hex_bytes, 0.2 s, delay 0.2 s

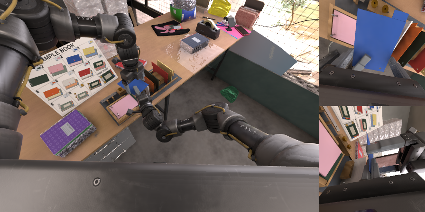R -127 520 428, -47 0 88, 0 -100 0, 1. L -126 511 445, 0 100 -1, 60 1 80, 100. Base. Camera 1427, 0 85 52, 100 0 0

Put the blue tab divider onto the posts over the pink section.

800800800800800800C368008008007FA8048062A6800800800
